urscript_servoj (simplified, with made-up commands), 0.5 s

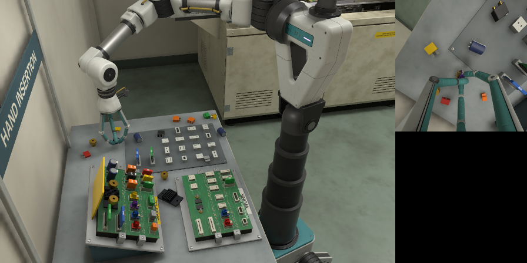R joints 91 54 -114 78 -85 66 118, 561 -342 29, 0 0 -100, 9 100 0, 14, tips 0 15 189, 11 6 200, -11 6 200. Torso joints 441. Base. Camera 758 748 892, -35 -71 -61, -89 45 -1
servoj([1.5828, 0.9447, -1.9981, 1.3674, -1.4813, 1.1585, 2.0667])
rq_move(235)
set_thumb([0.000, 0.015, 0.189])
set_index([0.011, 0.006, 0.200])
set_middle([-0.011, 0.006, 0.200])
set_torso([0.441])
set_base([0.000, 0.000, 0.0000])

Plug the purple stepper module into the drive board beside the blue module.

servoj([1.5521, 0.9375, -1.9610, 1.2326, -1.4500, 1.1741, 1.5340])
rq_move(255)
set_index([0.002, 0.005, 0.198])
set_middle([-0.002, 0.005, 0.198])
